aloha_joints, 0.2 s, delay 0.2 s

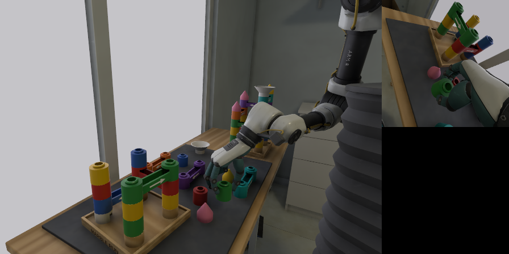R joints -25 12 115 -8 -56 31, 309 -312 83, 1 0 -100, 94 -35 1, 34, tips 15 23 124, 24 72 125, 6 73 125, -10 40 58, -21 39 53. Torso joints 457. Base. Camera 684 107 410, -51 -82 -27, -85 52 2
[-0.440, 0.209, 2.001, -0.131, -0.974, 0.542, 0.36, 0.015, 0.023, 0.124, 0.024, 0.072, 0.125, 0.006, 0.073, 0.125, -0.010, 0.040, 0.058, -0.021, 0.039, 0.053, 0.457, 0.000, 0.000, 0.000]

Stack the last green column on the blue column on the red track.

[-0.289, 0.463, 2.050, 0.057, -1.189, 0.667, 0.20, 0.016, 0.037, 0.121, 0.023, 0.066, 0.124, 0.006, 0.066, 0.123, -0.011, 0.042, 0.057, -0.021, 0.040, 0.052, 0.457, 0.000, 0.000, 0.000]
